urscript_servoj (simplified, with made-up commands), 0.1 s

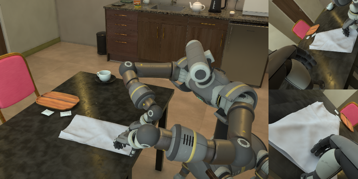R joints 141 25 -114 124 63 -100 146, 624 -84 15, 0 -1 -100, 71 -71 1, 50, tips 12 8 104, 17 70 106, 3 70 105, -11 71 102, -23 72 92. L joints 135 48 -78 79 123 -71 -50, 780 169 202, 4 -17 -98, -20 96 -18, 36, tips 13 -15 104, 18 -64 105, 3 -64 105, -11 -64 102, -23 -66 91. Torso joints 69. Camera 1082 841 865, -39 -79 -48, -90 43 1
right: servoj([2.4536, 0.4315, -1.9857, 2.1661, 1.0996, -1.7518, 2.5495])
right: rq_move(97)
right: set_thumb([0.012, 0.008, 0.104])
right: set_index([0.017, 0.070, 0.106])
right: set_middle([0.003, 0.070, 0.105])
right: set_ring([-0.011, 0.071, 0.102])
right: set_little([-0.023, 0.072, 0.092])
left: servoj([2.3604, 0.8393, -1.3670, 1.3776, 2.1547, -1.2348, -0.8649])
left: rq_move(140)
left: set_thumb([0.013, -0.015, 0.104])
left: set_index([0.018, -0.064, 0.105])
left: set_middle([0.003, -0.064, 0.105])
left: set_ring([-0.011, -0.064, 0.102])
left: set_little([-0.023, -0.066, 0.091])
set_torso([0.069])

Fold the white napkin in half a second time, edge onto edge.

right: servoj([2.4379, 0.4251, -2.0050, 2.1518, 1.0808, -1.7351, 2.5528])
right: rq_move(96)
left: servoj([2.3546, 0.8342, -1.3688, 1.3681, 2.1553, -1.2349, -0.8707])
left: set_index([0.018, -0.064, 0.106])
left: set_middle([0.003, -0.064, 0.106])
left: set_little([-0.023, -0.065, 0.092])
set_torso([0.070])
